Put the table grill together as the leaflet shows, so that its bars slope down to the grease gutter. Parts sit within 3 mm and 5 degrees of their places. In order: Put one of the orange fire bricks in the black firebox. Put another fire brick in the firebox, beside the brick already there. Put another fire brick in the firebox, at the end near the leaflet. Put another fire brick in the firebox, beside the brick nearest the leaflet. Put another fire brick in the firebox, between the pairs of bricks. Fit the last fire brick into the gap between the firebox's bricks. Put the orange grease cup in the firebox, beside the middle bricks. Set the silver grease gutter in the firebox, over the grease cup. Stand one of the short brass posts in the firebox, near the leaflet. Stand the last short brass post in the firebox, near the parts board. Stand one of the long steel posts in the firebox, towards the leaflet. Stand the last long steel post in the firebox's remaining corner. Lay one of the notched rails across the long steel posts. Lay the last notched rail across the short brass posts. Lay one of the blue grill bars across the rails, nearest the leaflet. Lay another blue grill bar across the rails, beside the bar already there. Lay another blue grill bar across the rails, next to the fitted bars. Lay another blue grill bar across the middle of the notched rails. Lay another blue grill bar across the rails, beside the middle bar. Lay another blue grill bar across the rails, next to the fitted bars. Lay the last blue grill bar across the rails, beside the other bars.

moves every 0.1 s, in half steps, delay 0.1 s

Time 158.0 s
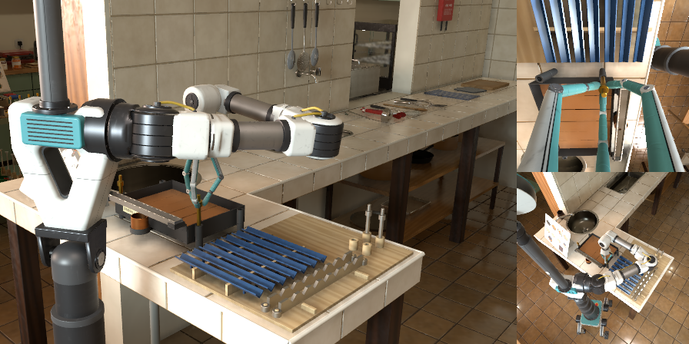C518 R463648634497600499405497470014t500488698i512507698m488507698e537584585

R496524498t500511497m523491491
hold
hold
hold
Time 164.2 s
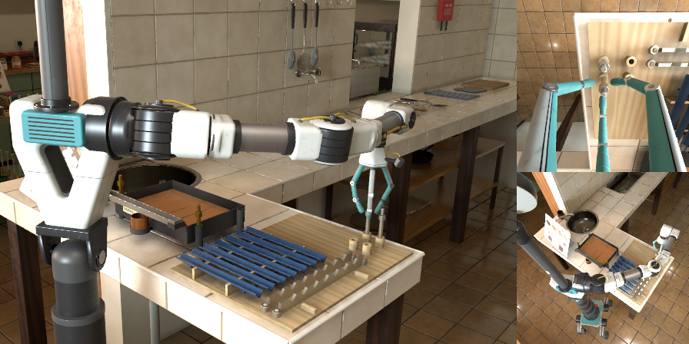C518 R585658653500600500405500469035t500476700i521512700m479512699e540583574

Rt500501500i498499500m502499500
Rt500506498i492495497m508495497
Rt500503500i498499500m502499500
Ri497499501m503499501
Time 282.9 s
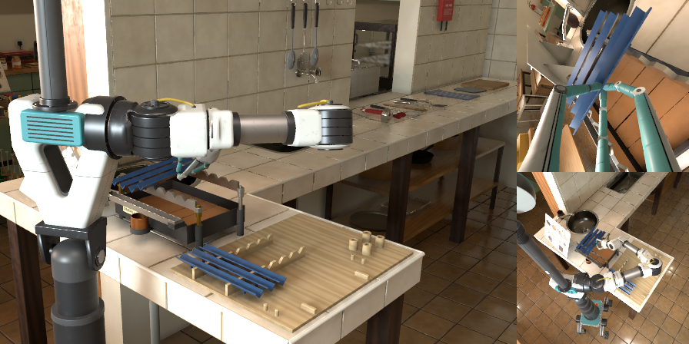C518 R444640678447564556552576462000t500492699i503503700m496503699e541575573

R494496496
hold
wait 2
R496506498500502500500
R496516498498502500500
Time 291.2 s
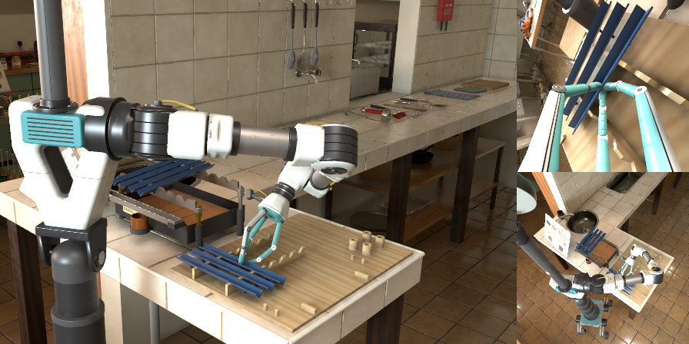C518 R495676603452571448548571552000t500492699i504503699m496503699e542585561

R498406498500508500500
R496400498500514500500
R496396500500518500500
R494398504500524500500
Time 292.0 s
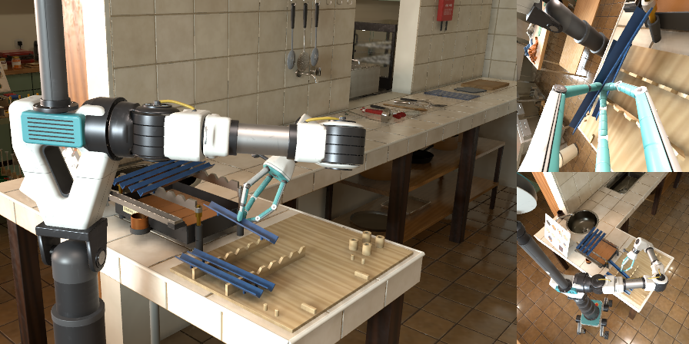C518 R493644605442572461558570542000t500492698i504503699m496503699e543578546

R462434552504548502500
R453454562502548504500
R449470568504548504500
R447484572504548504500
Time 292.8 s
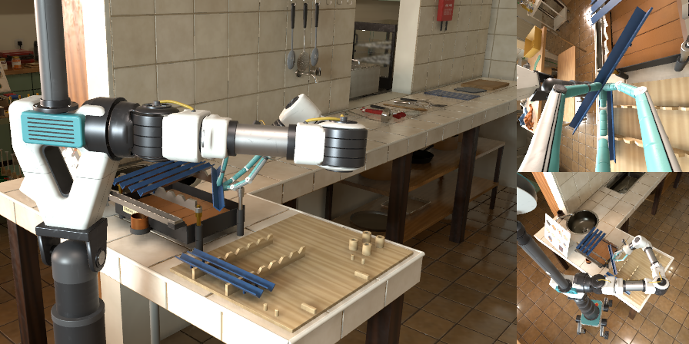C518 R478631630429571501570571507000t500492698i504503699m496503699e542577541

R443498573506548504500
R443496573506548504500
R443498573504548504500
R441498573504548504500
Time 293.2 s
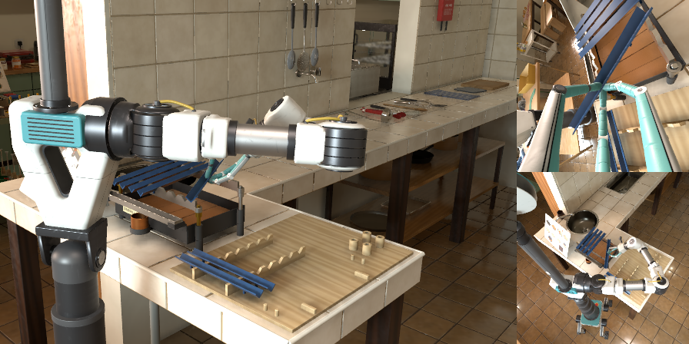C518 R469631644431569523568572489000t500492698i504503699m496503699e542577542

R439498575504546504500
R439496575506544504500
R441498573506538504500
R449502562504532504500
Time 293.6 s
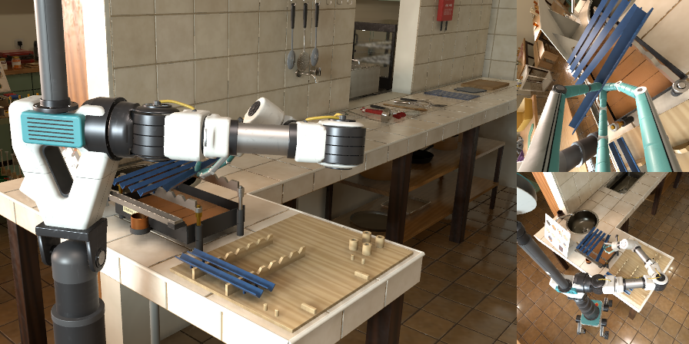C518 R460631659439567542561574472000t500492698i504503699m496503699e543578549

R460510550504526504500
R472520530502518504500
R482528514502512502500
R490534504500508500500
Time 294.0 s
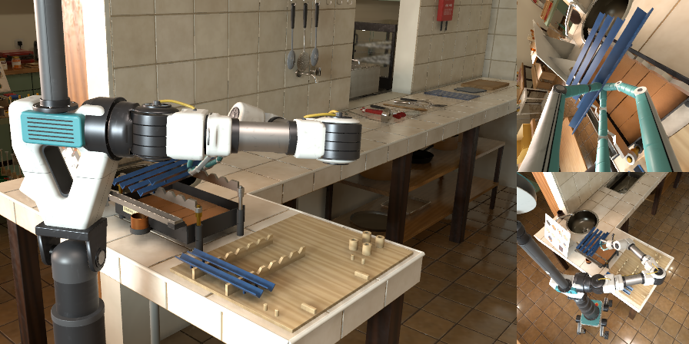C518 R453633670445564553554576464000t500492698i504503699m496503699e543579558

R494534500
R496522498e502486500
Re502480496
R496498498502500500500
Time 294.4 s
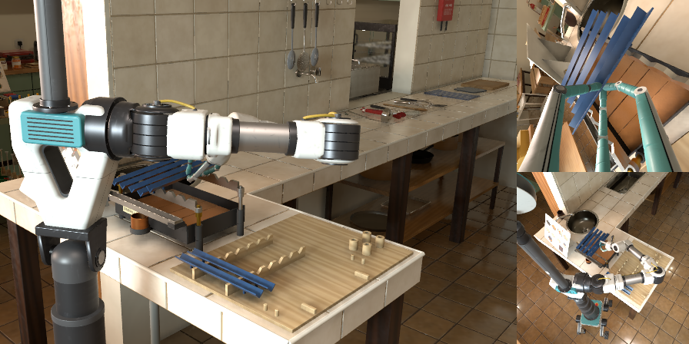C518 R453640671447565555552576461000t500492698i504503699m496503699e543579560

hold
hold
hold
hold
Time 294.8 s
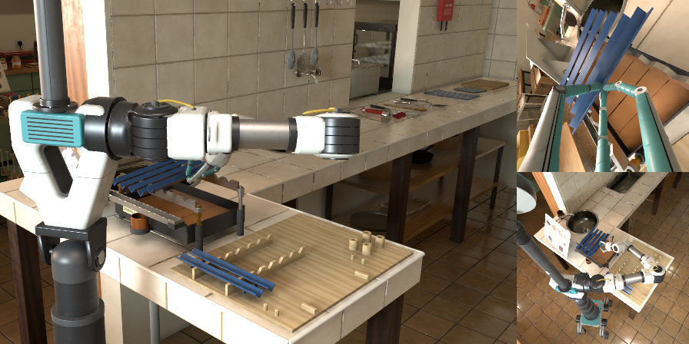C518 R453640671447564556552576462000t500492698i504503699m496503699e543577560

hold
hold
hold
hold
R494504498502500500500
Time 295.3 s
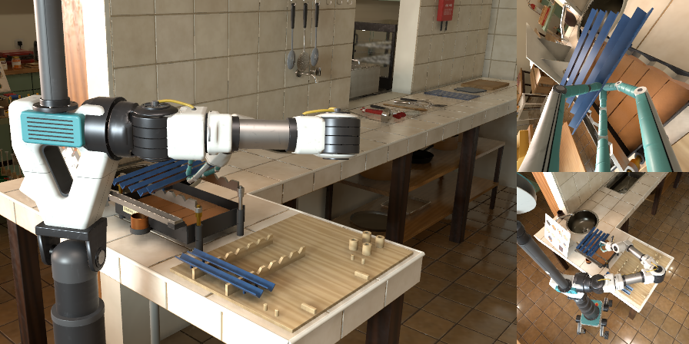C518 R453640671447564556552576462000t500492698i504503699m496503699e543577560

R496514498
R496522498
R496522498t500509496i488492494m513492494
R496514498t500503499i496497498m504497498
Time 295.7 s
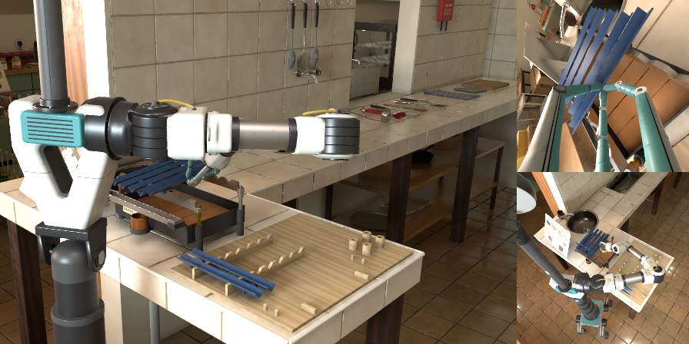C518 R453642671447564556552577463000t500492698i504503699m496503699e543578561

R496506498t500499500i501500500m499500500
R496500498t500499500i501500500m499500500
Rt500498500i501500500m499500500
Rt500498500i502500500m498500500
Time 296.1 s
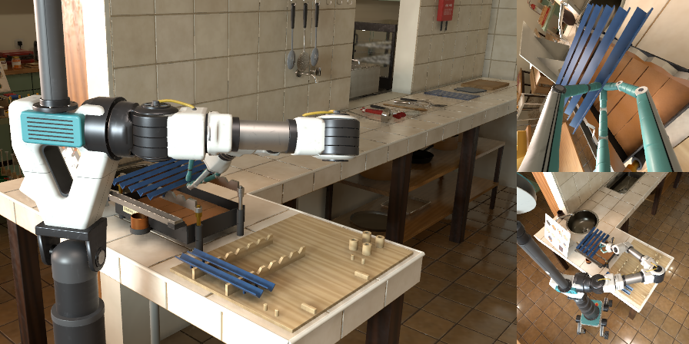C518 R453644671447564556552577463003t500490699i505505699m494505700e542578561

Rt500495500i506502500m495502500
Rt500496501i507503500m493503500
Rt500499501i506502500
Ri502501500m498501500
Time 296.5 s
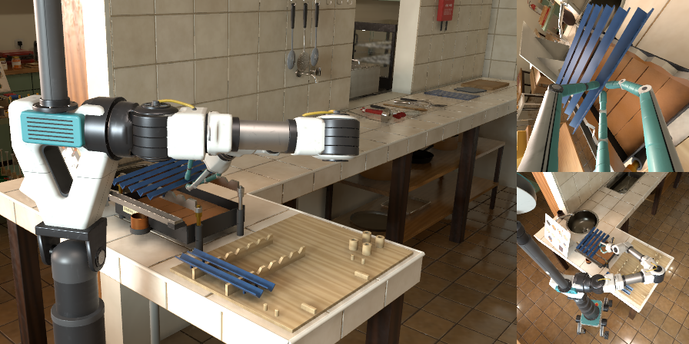C518 R453644671447564556552577463015t500485699i512507699m488507700e542578561

Rt500501500
Rt500499500
Rt500499500
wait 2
R504482490502498498500
R512464482502494498500
R518440472500484498500
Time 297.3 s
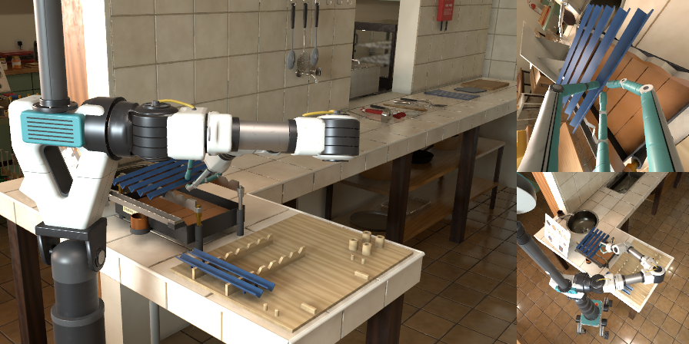C518 R453643670447564556553577463017t500485700i513508699m487508700e543578561

R520426464500474498500
R528436448500462496500
R541456428500456496500
R549478410498452496500
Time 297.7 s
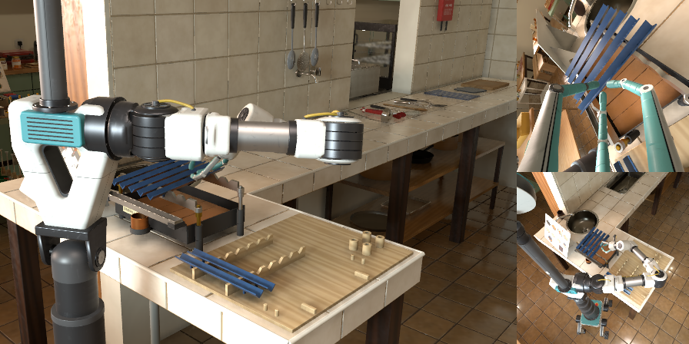C518 R458633663440565547560575472017t500485700i513508699m487508700e543577552

R553488404498452498500
R551494404498450496500
R551498406498450496500
R551498406498450496500
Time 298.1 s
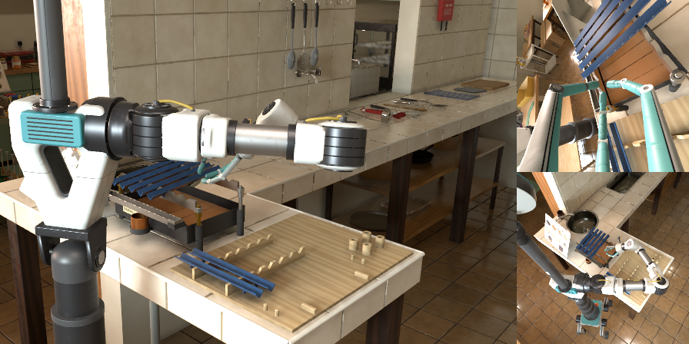C518 R467631645431567528567574490017t500485700i513508699m487508700e542577541

R551498404496450496500
R551498404496450496500
R551498404496450494500
R549500406496452494500
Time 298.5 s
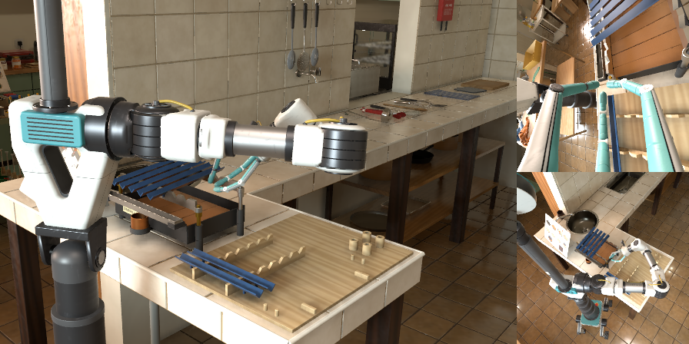C518 R476631627427568506568572509017t500485700i513508699m487508700e542577536

R549504406494452494500
R545520410494450494500
R543540418494450494500
R535566432494450494500
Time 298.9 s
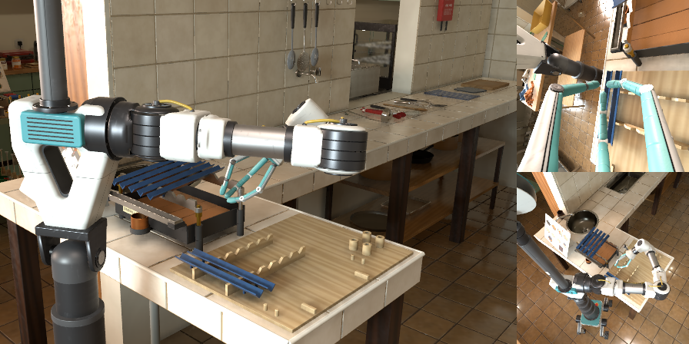C518 R484633610431570484565571527017t500485700i513508699m487508700e541576533

R524584448494450494500
R514598466494450494500
R506604480494452494500
R500606490494456496500e507520584
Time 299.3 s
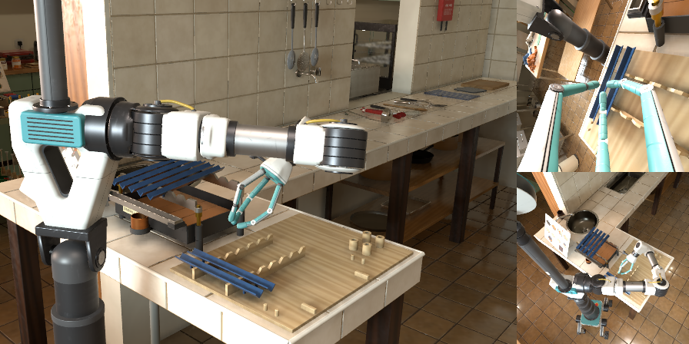C518 R490648600441571462556570543017t500485700i513508699m487508700e542578539

R496600494494464496500e503516582
R496584498496474496500e499516564
R498564498500484496500e498516542
R498536498e500508518
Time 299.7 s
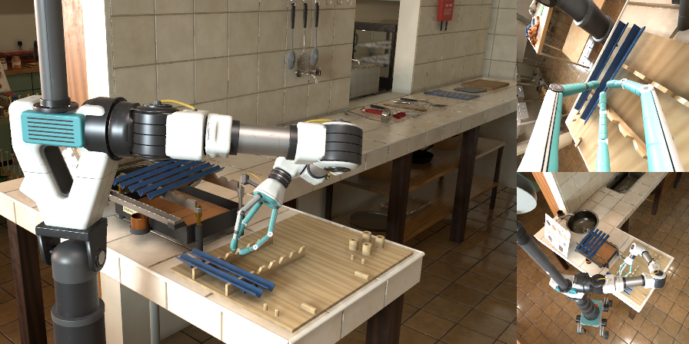C518 R490665598451570448548571551017t500485700i513508699m487508700e543581553

R498516498502498498500e500500502
hold
hold
hold
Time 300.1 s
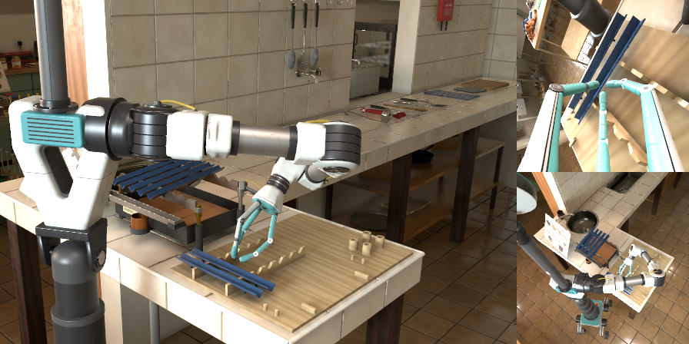C518 R491669598453571448547571553017t500485700i513508699m487508700e543582556

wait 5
R492514492
R486530484
R480540478
R480534478
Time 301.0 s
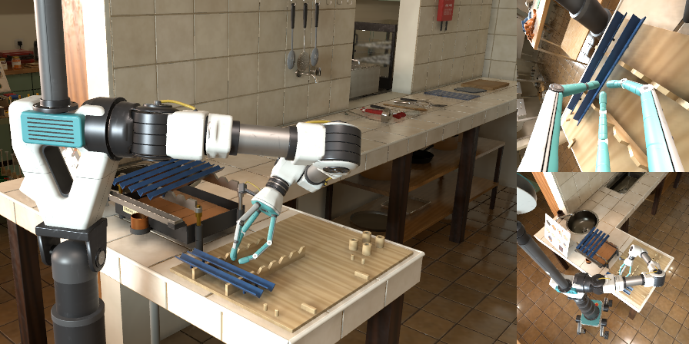C518 R490671597453571448547571553017t500485700i513508699m487508700e543583556

R484522484
hold
hold
Rt500503500i498499500m503498500
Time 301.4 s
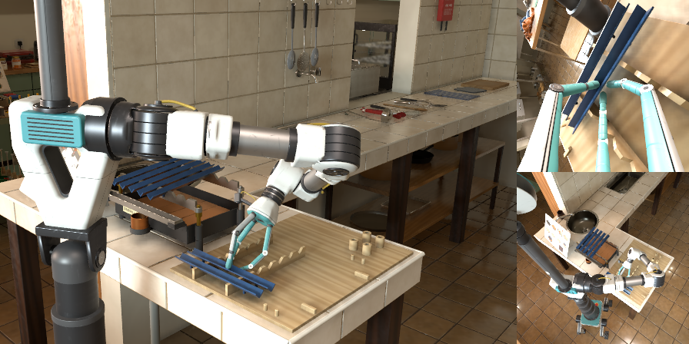C518 R488676595453571448547571553017t500485700i513508699m487508700e543584556

Rt500505500i496498500m505497500
Rt500505500i496498500
Rt500505500i496497500m505497500
Rt500501500i496497500m505497500
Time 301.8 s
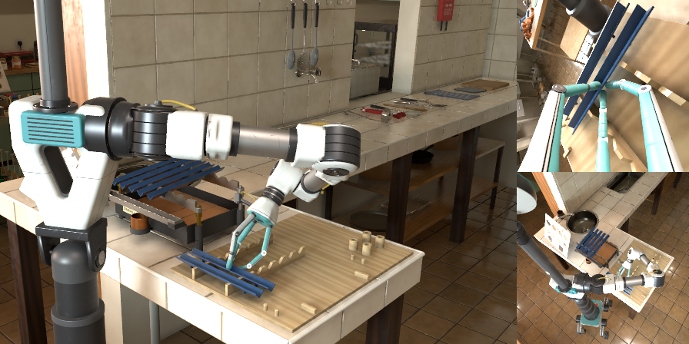C518 R488676595453571448547571553009t500489700i510506699m491506700e543584556

Ri496497500m505497500
Rt500500499i496498500m500499499
Rt500503499i499499499m502498499
Rt500508497i493496496m509495496
Rt500513495i487492493m516491493
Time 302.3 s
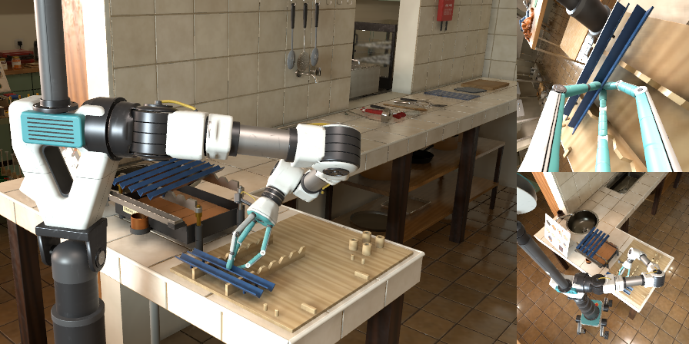C518 R488676595453571448547571553002t500490700i506503700m495503700e543584556

Rt500515494i483490492m519489491
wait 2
R498476500500502500500
R500452500
R498426498500504500500
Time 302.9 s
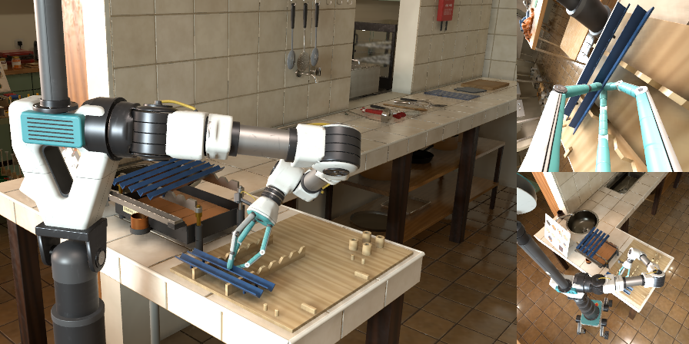C518 R488675595452571448548571552000t500492699i505503699m497503699e543584556

R498412496500508500500
R498404498500514500500
R498400500500518500500
R496400504502524500500
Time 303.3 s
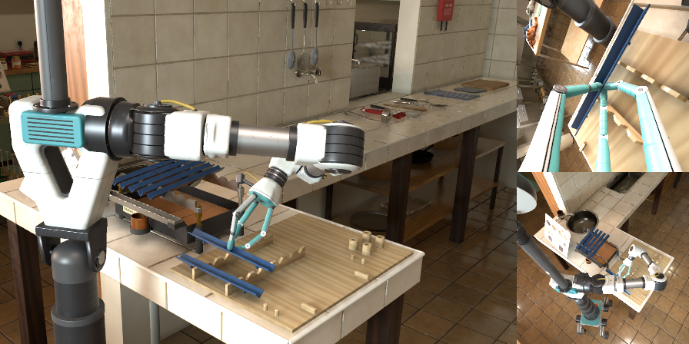C518 R488660595450571451551570550000t500492699i505503699m497503699e543581549

R496404508502530502500
R492406514502538502500
R490410522502542502500
R484418534502546502500
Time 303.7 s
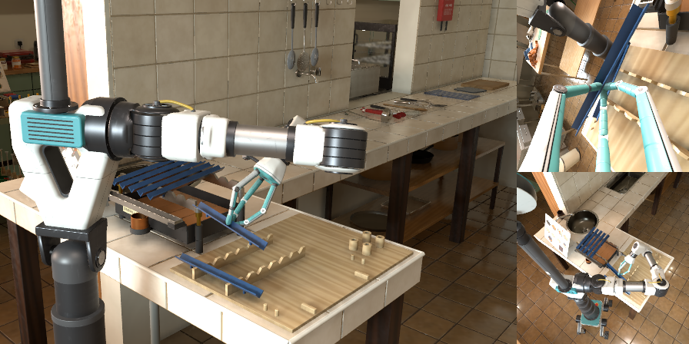C518 R487646597443572461558570543000t500492699i505503699m497503699e542578539

R478428548504548502500
R471446560504548504500
R467464570504548504500
R465482576504548504500
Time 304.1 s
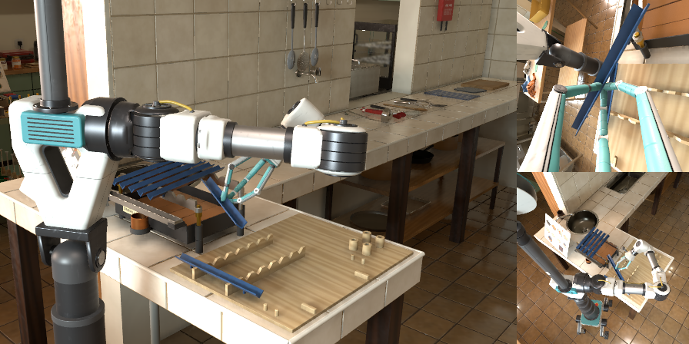C518 R483633608433572482568569524000t500492699i505503699m497503699e541577532

R463490578504548504500
R463496578504548504500
R461496578504550504500
R461498576504550504500
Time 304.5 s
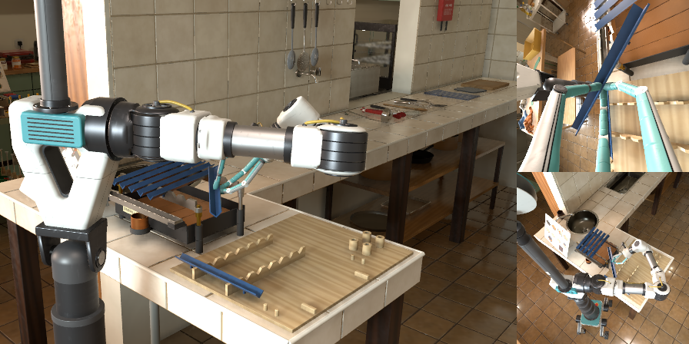C518 R477631623429571504571571505000t500492699i505503699m497503699e541576532

R461498576504550504500
R461498578506548504500
R459496580506548504500
R459498580506548504500
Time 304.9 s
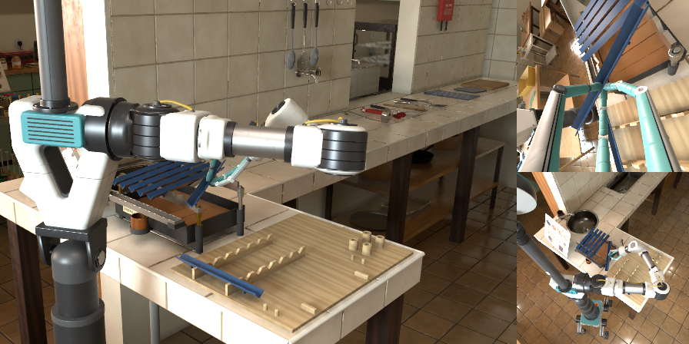C518 R471631638432569526568572486000t500492699i505503699m497503699e541576533

R457498578504546506500
R459496578504542506500
R459496576504538504500
R465504564504532504500
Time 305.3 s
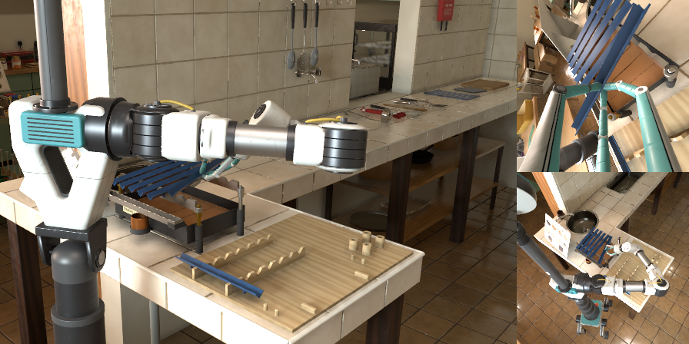C518 R465631652438566542561574472000t500492699i505503699m497503699e542577539

R472512548504526502500
R482522528502518502500
R488528514502514502500
R492534504
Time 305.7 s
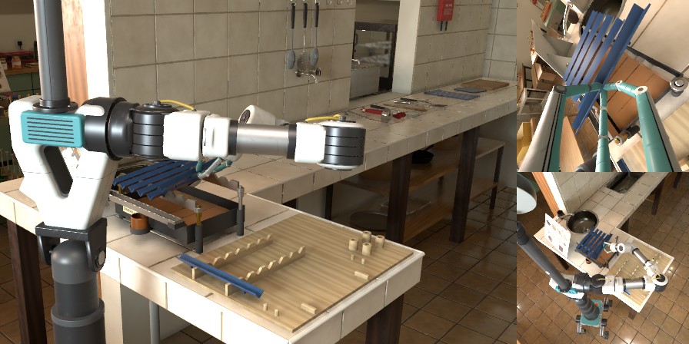C518 R461634663446564554553576463000t500492699i505503699m497503699e543578546

R496532500
R496520498
hold
hold
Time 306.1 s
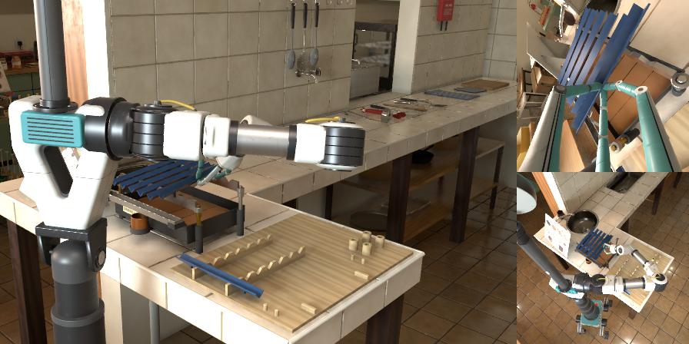C518 R461640663446564555552577462000t500492699i505503699m497504699e543579547

hold
hold
hold
hold
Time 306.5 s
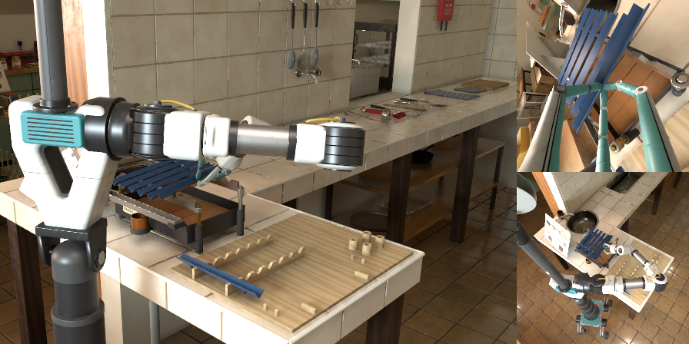C518 R461640663447564555552576462000t500492699i505503699m497504699e543579547

hold
hold
hold
R494496498
